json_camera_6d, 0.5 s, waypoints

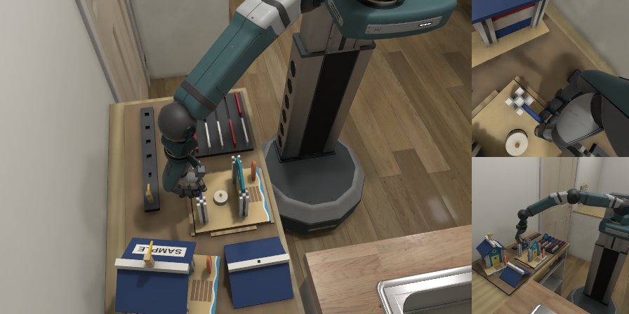R -92 81 883, 53 41 74, -82 46 34, 6, tips 15 35 125, 21 55 125, 4 55 125. Base. Camera 1741, 1 -56 -83
{"arm": {"position": [-0.092, 0.081, 0.883], "rotation": [0.208, 0.789, -0.579, -0.821, 0.462, 0.335], "gripper": 0.006, "thumb": [0.015, 0.035, 0.125], "index": [0.021, 0.055, 0.125], "middle": [0.004, 0.055, 0.125]}, "base": [0.000, 0.000, 0.000]}

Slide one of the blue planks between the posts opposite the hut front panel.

{"arm": {"position": [-0.092, 0.103, 0.918], "rotation": [0.199, 0.789, -0.581, -0.821, 0.458, 0.341], "gripper": 0.002, "thumb": [0.014, 0.038, 0.124], "index": [0.021, 0.054, 0.125], "middle": [0.004, 0.054, 0.125]}, "base": [0.000, 0.000, 0.000]}
